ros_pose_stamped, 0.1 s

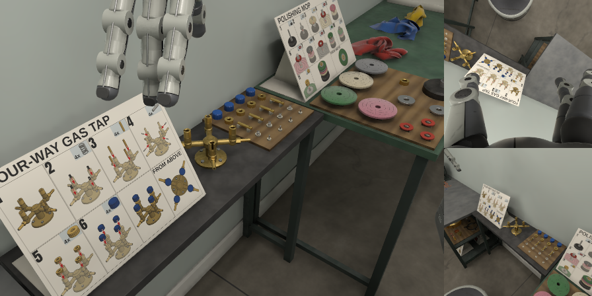R 606 123 526, 0 0 -100, 0 100 0, 152, tips 0 -93 176, 30 125 157, 0 90 178, -30 125 157. Base. Camera 457 559 727, 17 -77 -61, -98 -21 0
pose: {position: {x: 0.6064, y: 0.1233, z: 0.5257}, orientation: {x: 0.000, y: -1.000, z: 0.000, w: 0.000}}
gripper: {position: 0.1523}
thumb: {thumb_x: 0.0000, thumb_y: -0.0926, thumb_z: 0.1759}
index: {index_x: 0.0303, index_y: 0.1247, index_z: 0.1570}
middle: {middle_x: 0.0000, middle_y: 0.0902, middle_z: 0.1782}
ring: {ring_x: -0.0303, ring_y: 0.1247, ring_z: 0.1570}
base: {forward: 0.0000, left: 0.0000, turn_left: 0.000}

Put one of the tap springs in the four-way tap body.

pose: {position: {x: 0.6063, y: 0.1230, z: 0.5259}, orientation: {x: 0.000, y: -1.000, z: 0.000, w: 0.000}}
thumb: {thumb_x: 0.0000, thumb_y: -0.0923, thumb_z: 0.1761}
index: {index_x: 0.0303, index_y: 0.1242, index_z: 0.1576}
middle: {middle_x: 0.0000, middle_y: 0.0901, middle_z: 0.1782}
ring: {ring_x: -0.0303, ring_y: 0.1242, ring_z: 0.1576}
base: {forward: 0.0409, left: -0.0022, turn_left: -0.117}
